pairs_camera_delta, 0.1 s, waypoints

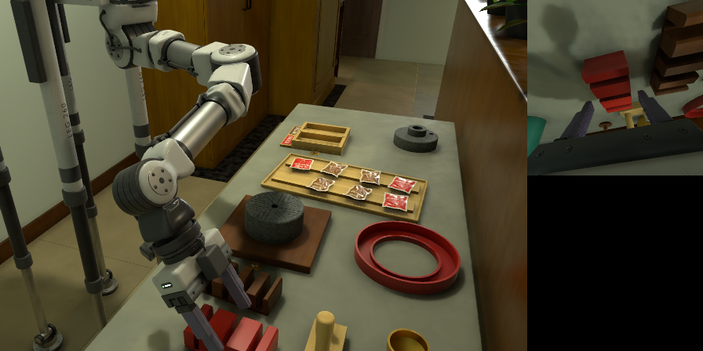R -50 207 616, 47 86 21, 39 -42 82, 78. Base. Camera 522, 2 -88 -47

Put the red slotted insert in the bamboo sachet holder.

position x=+0 y=+11 z=+6 rotation rx=+0.2 ry=-0.2 rz=-0.1 | base forward=+0 left=+0 turn_left=+0.0
